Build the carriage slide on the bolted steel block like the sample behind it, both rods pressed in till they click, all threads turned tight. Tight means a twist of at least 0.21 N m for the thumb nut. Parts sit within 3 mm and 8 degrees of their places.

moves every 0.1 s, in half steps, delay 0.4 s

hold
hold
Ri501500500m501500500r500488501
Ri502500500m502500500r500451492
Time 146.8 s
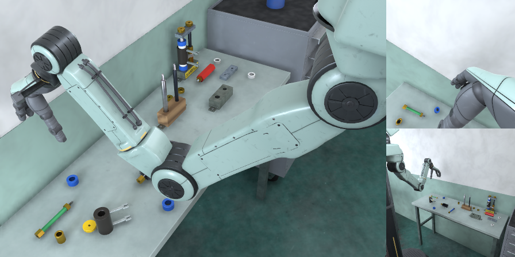C542 R403654427500600500421500562115t519487648i527625649m505626650r484626645e485660392

Ri503500500m502500500r502430465
Rm502500500r503439438
Rr504471444
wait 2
R501500504i500499500
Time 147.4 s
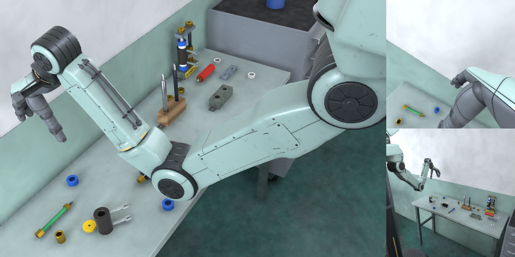C542 R403654427500600500421500562115t519487648i529625649m507626650r483577636e485660392

R513504521500498500500t500504501i500494501m500496500r500500499
R527510541500496500500t500507501i500491501m500493500
R541514561500494500500t500510501i500489500m500490500
R550518577500494500500t500510500i500489500m500489500
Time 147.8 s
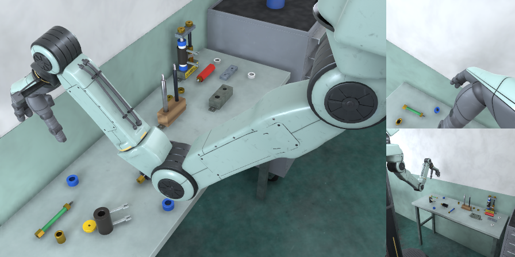C542 R403654427500600500421500562115t519487647i530625649m508626650r487548581e485660392

R554518582500494500500t500510500i500490500m500489500
R555518584500492500500t500511500i500490500m500489500
R555518586500492500500t500511500i500489500m500489500
R556518587501492502500t500511500i500489500m500489500
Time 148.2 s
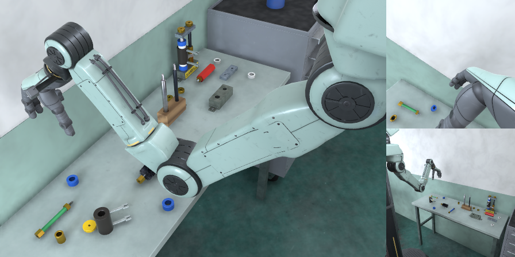C542 R409655435500600500420500559104t520494649i530615650m508619650r487548580e489661397

R556518587501494502500t500511500i500489500m500489500
R555518586500494500500t500510500i500489500m500489500
R555516586500492500500t500510500i500489500m500489500
R554516586500492500500t500509500i500495500m500489500
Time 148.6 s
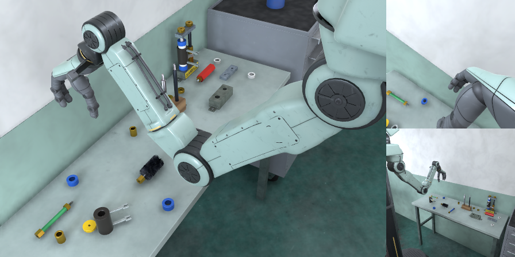C542 R420659454500600500416500555077t520507649i530602650m508605650r487548580e497664407

R554516586502494499500t500509500i500495500m500495500
R555518586503494501500t500503500m500495500
R555518586501492502500t500503500
R557518585500492500500t500503499i500498499m500498499
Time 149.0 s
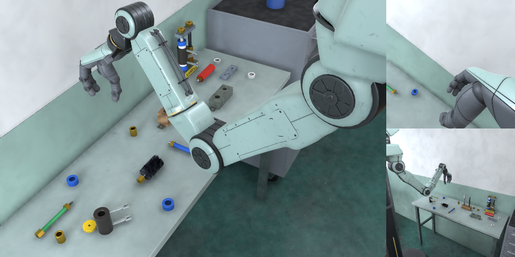C542 R433663473499600500413499550051t520520649i530588650m508591650r487548580e506664416

R555518586502494499500t501515497i500492498m500493498r500500497
R555522584501494502500t500502500i501500500m501500500r499500500
R554522586501492502500t500505499i500498500m500497500r500500499
R555524584502492499500t499494501i500504501m500503501r500500502
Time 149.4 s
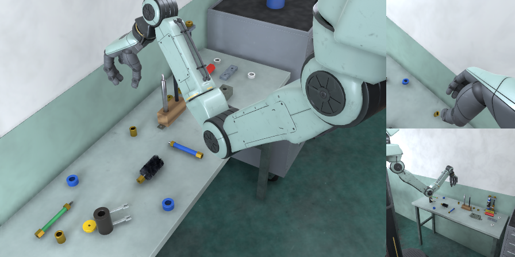C542 R445667492499600500410499544038t520527649i530583650m508583650r487548580e513661426

R549526575502494499500
R542528563503496501500r500500501
R531524546503496501500t500498501
R519520531
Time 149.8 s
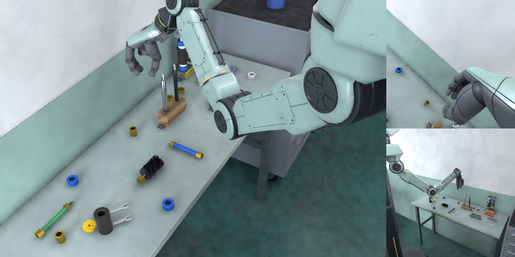C542 R455672509498600500408499540027t520534648i531580649m508580649r486548579e520656436

R508510516
hold
R499500498
hold
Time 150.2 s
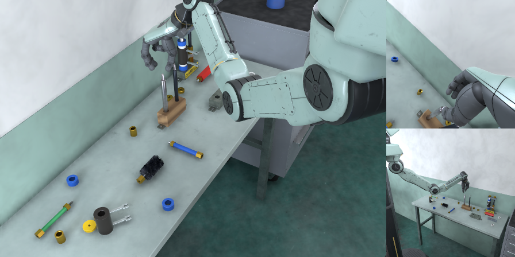C542 R466678525498600500406498535033t519530648i530582650m508582650r487548580e525650443

hold
R496520500500498500500
R493544498
R495562498
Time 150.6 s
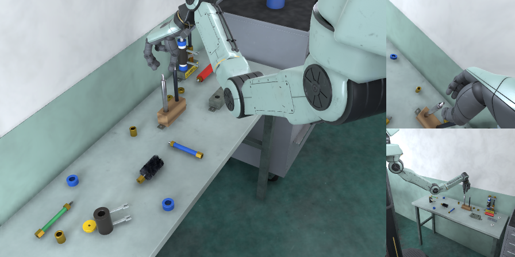C542 R467679528498600501406498535034t519530649i530582650m508582650r487548580e525649444

R497570499500500500500
R499576498
R500576500
R500570500
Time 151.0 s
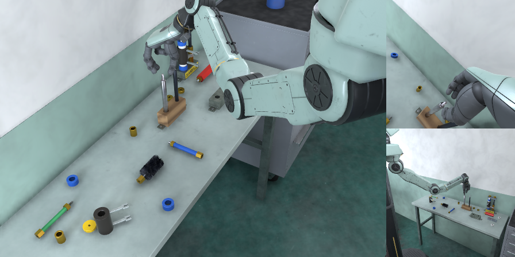C542 R467684527498600501406498534034t519530649i530582650m508582650r487548580e525650443

R500562500t500503500i500499500m500499500
R500548500t500506500i500496500m500495500
R500534500
R502516499t500505500i500495500m500495500
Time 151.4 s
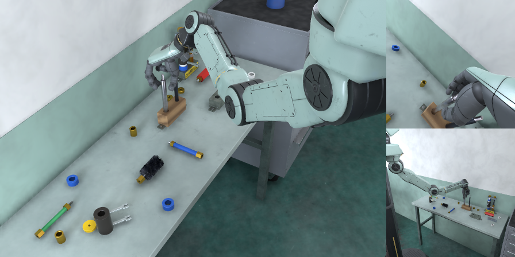C542 R466698527499600500406499534034t519530649i530582650m508582650r487548580e526653441

Rt500505500i500495500m500495500
R500500500t500505500i500495500m500495500
Rt500505500i500495500m500495500
Rt500505500i500495500m500495500
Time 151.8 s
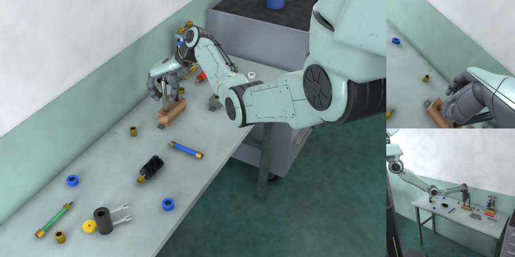C542 R466711527498600500406498534026t519534649i530579650m508578650r487548580e526653441

Rt500499500i500495500m500495500
Ri500495500m500495500
Rt500502500i500499500m500499500
Rt501512497i500498499m500498499r500500499
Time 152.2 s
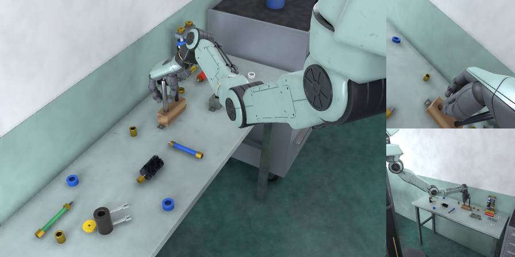C542 R466712527498600501406498534015t520539649i530573650m508573650r487548580e526654441

Rt502520494i499496498m500496497r500500496
Rt502523492i498491496m499491495
Rr500500496
R499488498t501515495i499493498m500493497r500500497
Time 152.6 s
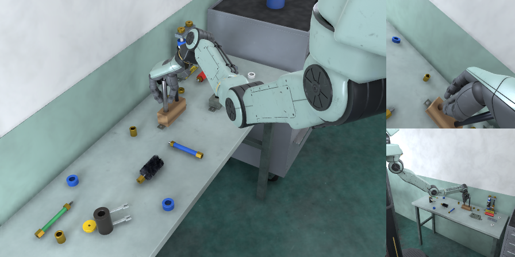C542 R466712527498600501406498534011t520538649i531569650m508568650r487548580e526654441

R498462501r500500497
R498438501t501516495i499492498m500493497r500500497
R502422499t502519494i498492497m499491496r500501497
R510412503500502500500t502520493i498491496m499490495r500501497
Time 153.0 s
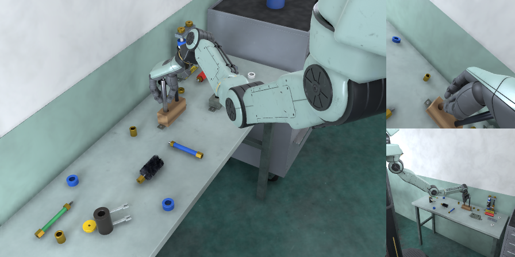C542 R466712527499600500406498534007t520543648i530569649m508569649r487548576e526654440

R522404513498506501500t502520493r500501497
R541410522498510501500r500501497
R565426532500510500500
R583450540500510500500
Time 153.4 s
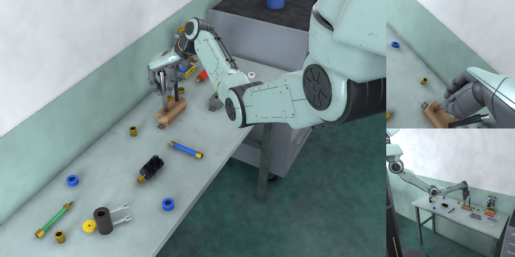C542 R466701527499600501406498534007t520543649i531569650m508569650r487549572e526654441

R591472546498510501500r500502499
R596494546498508501500
R594514547499508498500
R589530544501510497500
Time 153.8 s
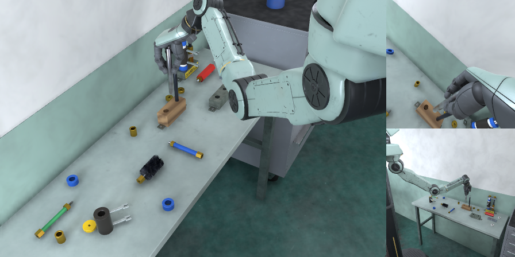C542 R473684531498600501408498539007t520543649i531569649m508569650r487550569e529650445

R583546540502510499500
R571556532500508500500
R550560523500506500500
R529558514502506499500
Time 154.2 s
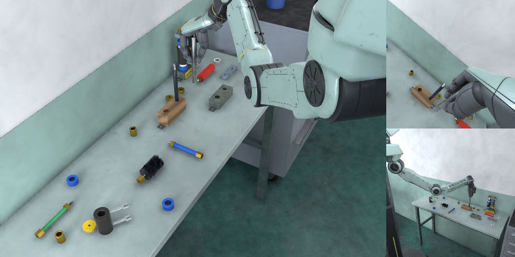C542 R496681542498600500411498546007t520543649i531569649m508569650r487552567e539646450

R511548506
R502530499
R499510498
hold
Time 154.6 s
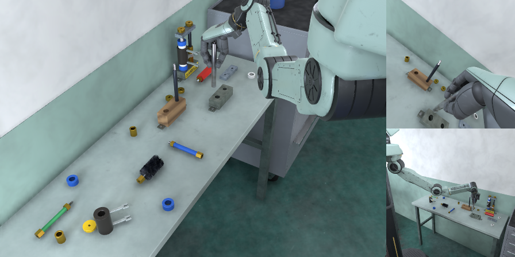C542 R510692549498600500414499551007t520543649i531569649m508569650r487552567e546643453

hold
hold
hold
hold
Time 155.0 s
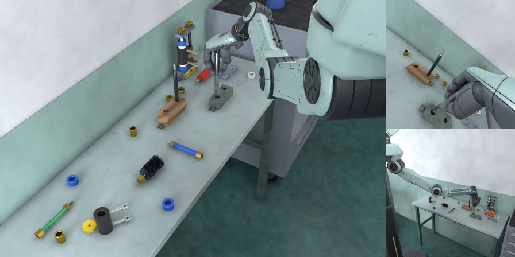C542 R513701551499600500415499553007t520543649i531569649m508569650r487552567e547643453

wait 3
R501508497
R505518496
R505522496
R502520499
hold
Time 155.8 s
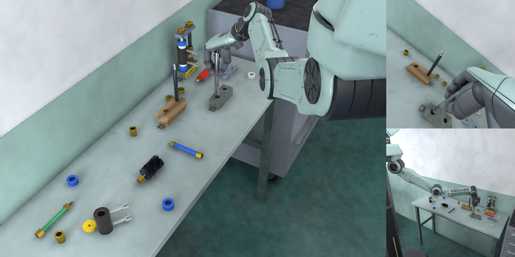C542 R513701551499600501415499553007t520543649i531569649m508569650r487552567e547643453

R499502498
hold
hold
R500510500
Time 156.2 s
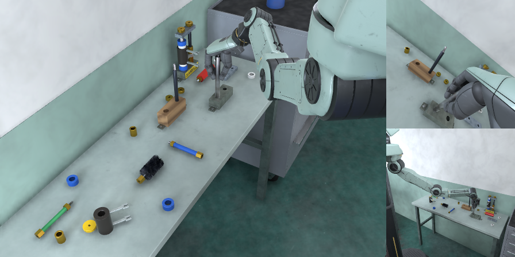C542 R513706550499600501415499553007t520543649i531569649m508569650r487552567e547644452

R500522500
R499524498
R499522498
R499520498
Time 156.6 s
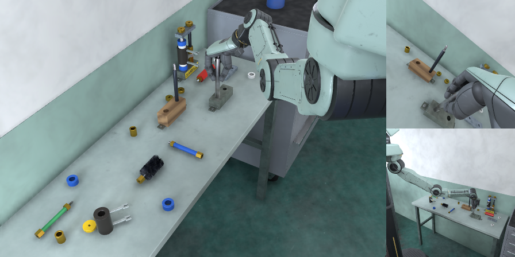C542 R513707550499600501415499553007t520543649i531569649m508569650r487552567e547644452

R499528498
R499536498
R499542498
hold
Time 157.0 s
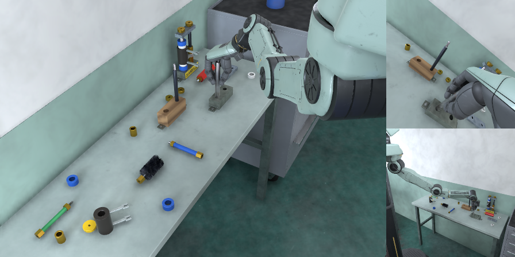C542 R513711550499600501415498553007t520543649i531569649m508569649r487552567e547643453

R501540497
hold
hold
R500524496
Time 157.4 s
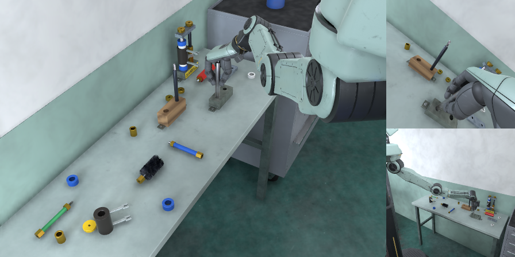C542 R513712551498600502415497553007t520542649i531568649m508568648r487552567e547641454

R500510496
R499496498
R501484497
R501484497
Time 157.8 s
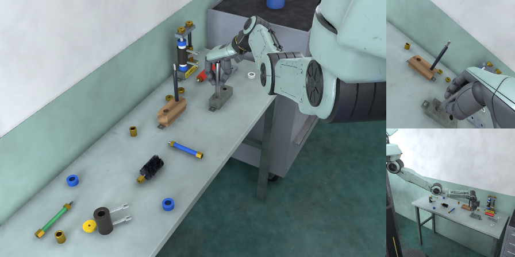C542 R513712550498600502415498553007t520542649i531568649m508568648r487552567e547641454

hold
hold
R500488500t501510497i499495499m500495498
Rt500499500i500499500m500499500
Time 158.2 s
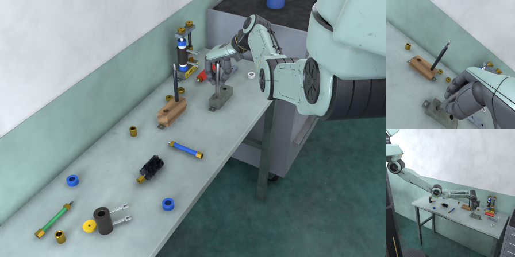C542 R513711550499600501415499553007t520542649i531569649m508568649r487552567e547644452

Ri500501500m500501500
hold
Rt500500499i500501499m500502499
hold
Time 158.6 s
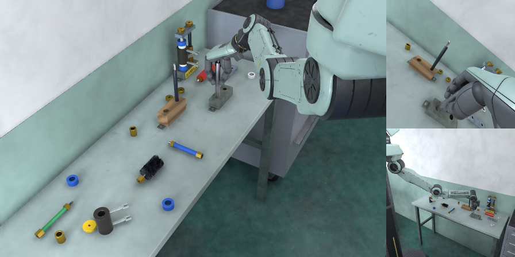C542 R513711550499600501415499553008t520542649i531569650m508569650r487552567e547644453

Rt500495500i500505500m500506500r500500501
Rt500491500i500510500m500509501r500498505
Ri499510501m500508501r500499506
Rt500496500i499505500r500499506
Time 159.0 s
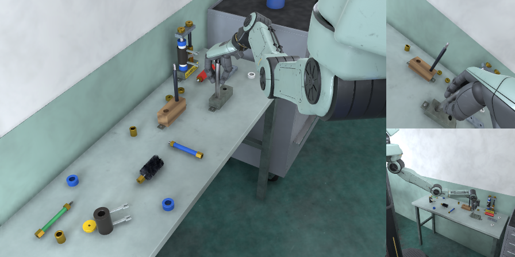C542 R513710550499600501415498553012t520540649i532571649m508570649r487552567e547643453

Rr500499506
R499500498i500499500r500498505
R499488498m500501500r500498505
R499464498
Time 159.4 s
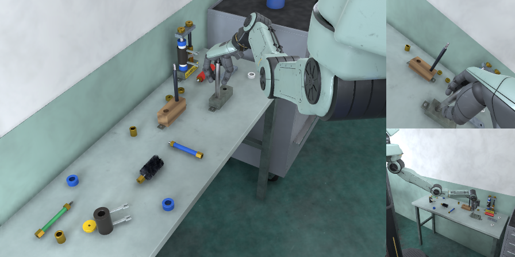C542 R513710550499600501415498553029t520532649i531581650m508579650r487551572e547643453

R500438500
R500418500
R500410500
R500412500
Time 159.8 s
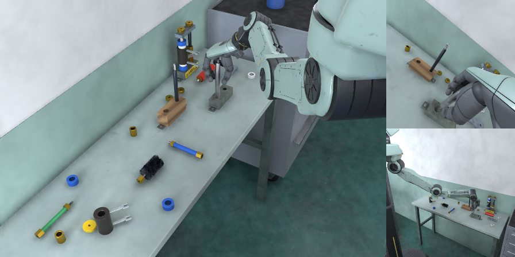C542 R513708550499600501415498553029t520532649i531580650m508580650r487548579e547644453

R500426500
R500444500
R500464500
hold
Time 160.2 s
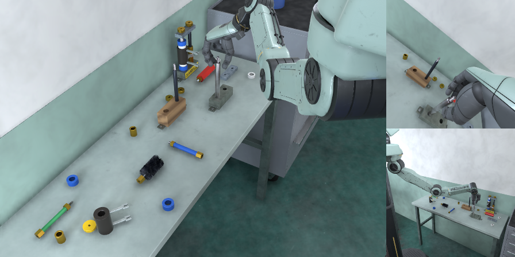C542 R513690550499600501415498553029t520532649i531580650m508580650r487548580e547644452

R500498500
hold
hold
hold
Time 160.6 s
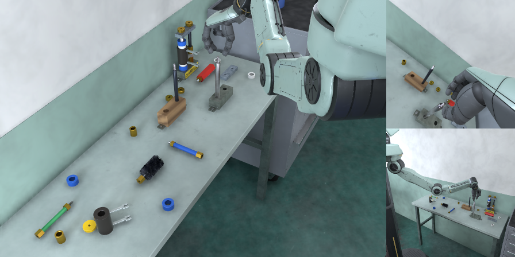C542 R513679550499600501415498553029t520532649i531580650m508580650r487548580e547641454

hold
Rt499496501i499507502m500496497
Rt500482502i497522503m499481483
Rt500467501i494534501m499475464
Rt500462498i491536497m500478451
Rt500471497i493524496m501491459
Ri494511497m501497480
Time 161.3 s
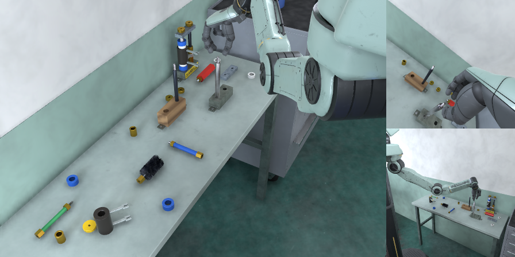C542 R513679550499600501415499553030t519531649i531581650m508580649r487548580e547641454

Rm501499493
Ri499501500m500500497
Rm500501497
R499500498t500506501i500498500
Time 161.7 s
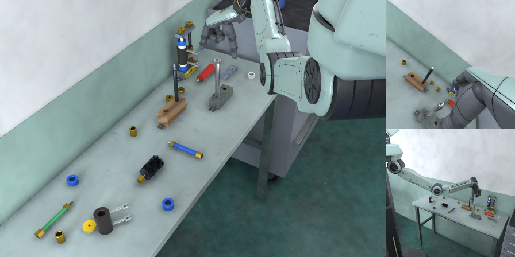C542 R513679550499600501415499553076t519492649i522622650m507552599r487548580e547641454

R484492487499504503500t500509501i500494501
R465484471497508503500t500512501i500491501
R446488455497512503500t500511500i500491501
R430500442494514502500t500511500i500490500
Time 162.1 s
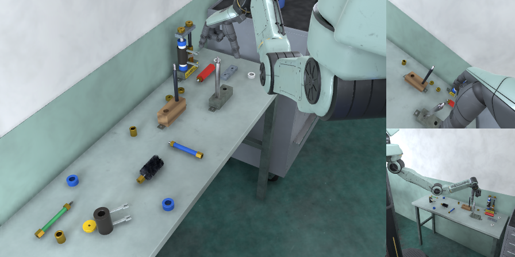C542 R513679550499600501415499553082t519487647i520624649m508552590r487548580e547641454

R420512435491516504500t500511500i500490500
R420520433491518506500t500511500i500489500
R420526433492516507500t500511500i500489500
R420528433492516507500t500511500i500489500
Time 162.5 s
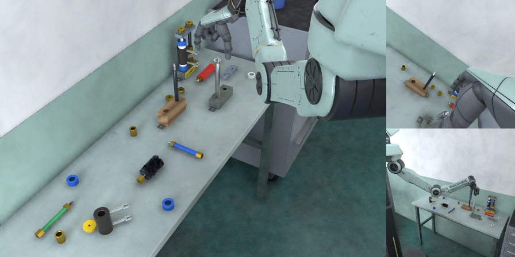C542 R508677546497600500417498556068t519498649i520616650m508553590r487548580e544647450

R420530433493516505500t500499500i500495500
R420532433493516505500t500503500i500495500m500500499r500500499
R420532435494516507500t500498500i500499500r500501500
R422534434494518507500t500504500i500496500
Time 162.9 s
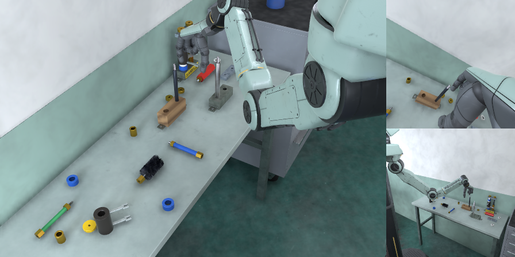C542 R489681529492600494426498568045t519513649i520602650m508553590r487548580e536659439

R422536434495518509500t500501500i500499500
R422538434495516509500t501509499i501491499m500500499r500500498
R423538436494516507500t500501500i500498500m500500501r500499500
R423538436495516509500t500502500i500498500m500500501
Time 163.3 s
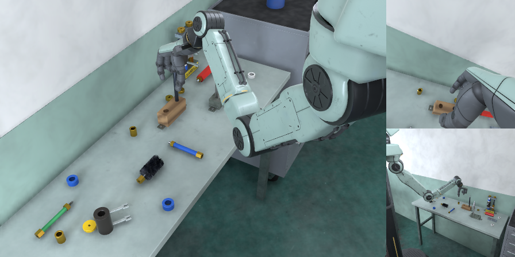C542 R471688515487599491436499577038t519517649i520594650m508553589r487548579e529667426

R424540433495516509500i499503501
R424540433495516509500
R423540436497518508500
R425544435497518508500
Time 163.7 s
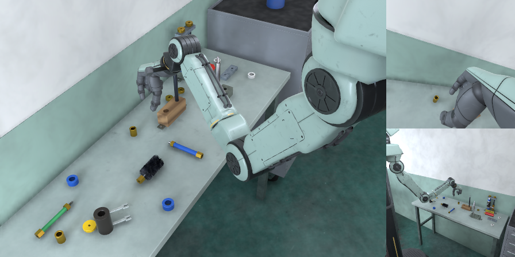C542 R453696500480597489447499585030t520522648i520589649m508553589r487549579e525673414

R425544435497516510500
R425544435497516510500
R426544437497516510500
R427546436497516510500
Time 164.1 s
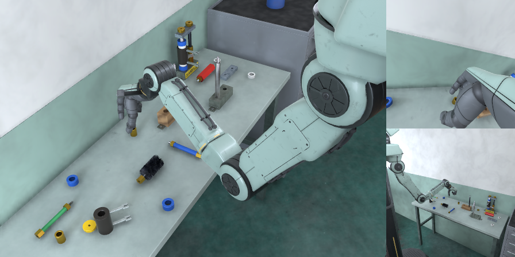C542 R436705485473596488458499591032t519521648i520592650m508553590r487548580e521677404

R433548440497516508500
R441546448497516508500
R454536460498512507500
R467528472500508504500
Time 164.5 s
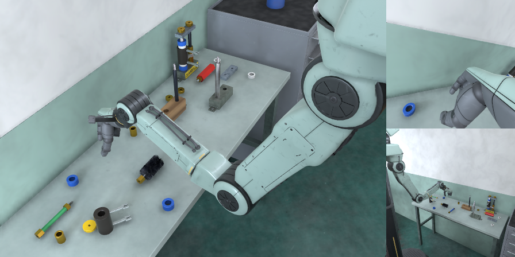C542 R419714471466593490470499595032t519521648i520592650m508553590r487548580e517679396

R483516485
hold
hold
hold
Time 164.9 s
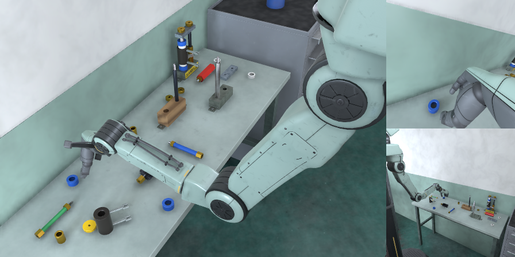C542 R406724460460591492481500598032t519521648i520592650m508553590r487548580e513678391

R500500500
hold
hold
R488508498
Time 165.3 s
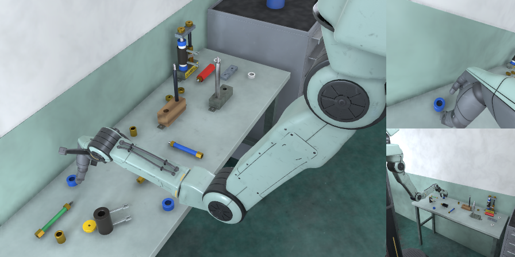C542 R404726458459591493483500598032t519521648i520592650m508553590r487548580e512678391

R475518497
R470526495
R473528496499502503500t500502500i500497499
R482526498t500505500i500494499
R494518500500500500500
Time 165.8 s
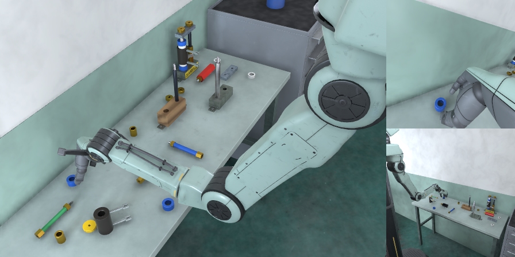C542 R402727458459591493482500598032t519521648i520592650m508553590r487548580e511677391

R500510500t500504500i500496500
Rt500501500i500499500
Rt501507499i501493499m500500498r500501498
Rt500501500i500499500m500499500r500501500
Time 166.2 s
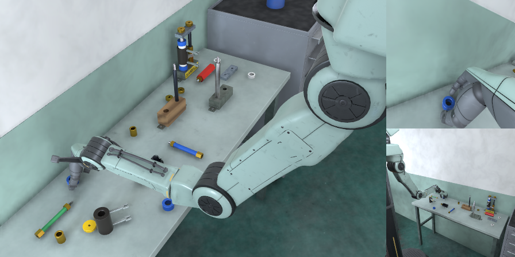C542 R397733457458590493483500599027t520524649i520588650m508553590r487548580e506675392

Rt500503500i500498500m500500499
R500500500t500506499i500494499m500500497r500500498
R500502500t500513498i501488498m500500496r500500496
Rt501513497i502487497m500500496
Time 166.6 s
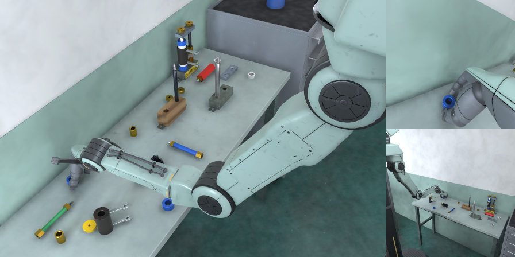C542 R397734457458591493483500599020t520529648i520584649m508552589r487549579e506674392

Rt501513497i502488497m500500496r500500497
Ri502487497m500500496r500500497
Rm500500496r500500497
Rm500500496r500501497
Rm500500496r500501497
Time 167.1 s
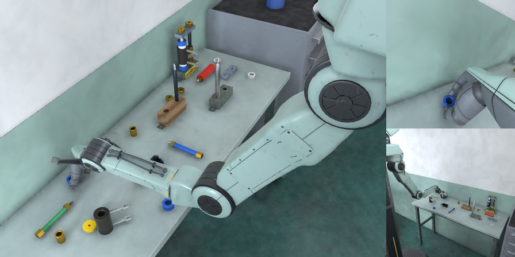C542 R397734457458591493483500599016t520532648i520581649m508552585r487549576e506674392

R500502500
Rm500501498r500501497
hold
hold
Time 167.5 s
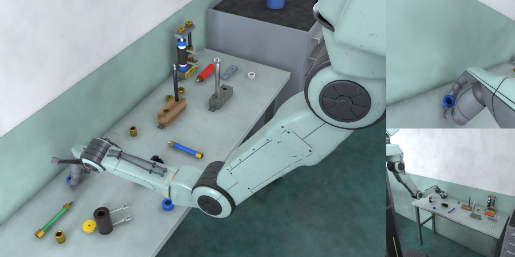C542 R397734457458591493483500599015t520532648i521581649m508552580r487549572e506674392

Rm500501499r500501499
hold
hold
hold
hold
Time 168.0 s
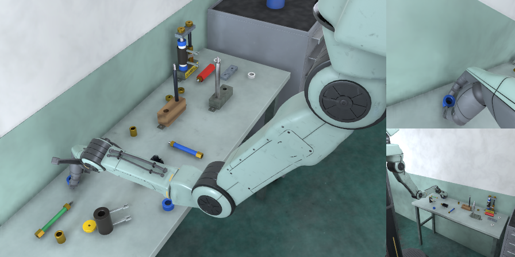C542 R397734457458591493483500599016t520532648i521581649m508554576r487551568e506674392

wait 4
R501476504
R507450506
R523432521
R544430534
R560432547
R567440555
R571444560
